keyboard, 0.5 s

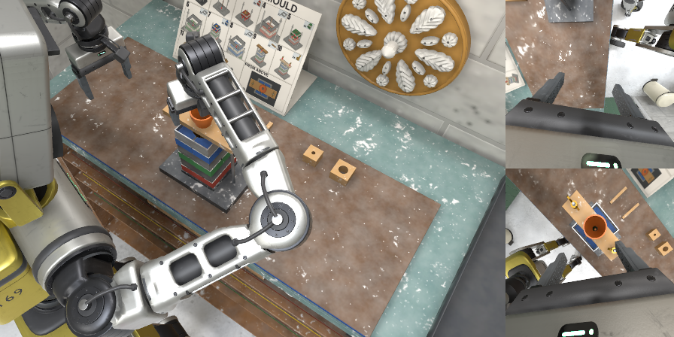R -105 723 604, -12 95 27, 91 -1 42, 90. L -326 780 734, -1 100 0, -76 -1 -65, 90. Base. Camera 1893, 0 84 54, 100 0 0

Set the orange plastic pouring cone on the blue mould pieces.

R> d5 f15 s131 k15 l7
